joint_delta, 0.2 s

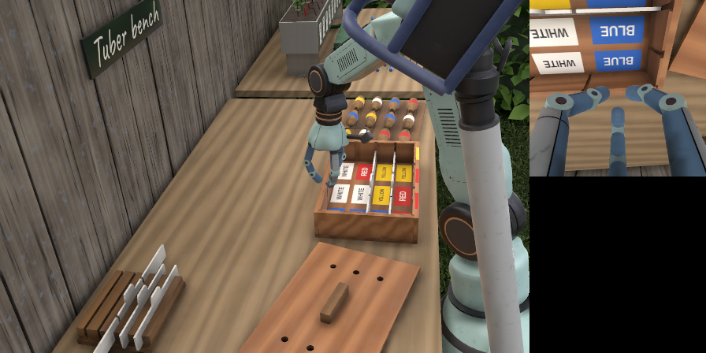R joints 30 -1 117 12 54 -106, 329 -169 123, 4 5 -100, 36 93 6, 24, tips 0 -20 146, 17 10 147, -17 10 147. Torso joints 156. Base. Camera -81 975 846, 39 -77 -50, -91 -40 -9

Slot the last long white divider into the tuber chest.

R405504487485485601499t500500500i500500500m499500500 B500500500
